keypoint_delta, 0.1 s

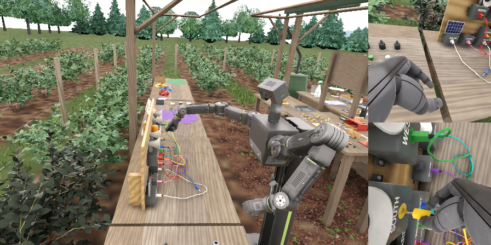R -101 702 1670, -63 52 -57, 4 77 64, 1, tips 12 30 104, 15 50 105, 6 38 53, -9 36 47, -18 35 43. L 331 718 887, 1 66 75, 97 -18 14, 11, tips 13 -23 105, 13 -57 106, 5 -37 62, -9 -33 55, -18 -33 50. Base. Camera 1739, 2 35 94, 100 -5 0

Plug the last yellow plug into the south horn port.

R493500500499503503499496497t504527487i503475487m500500500r500499500l500500500 L500500500t500500500i500500500m500500500r500500500l500500500 B500500500
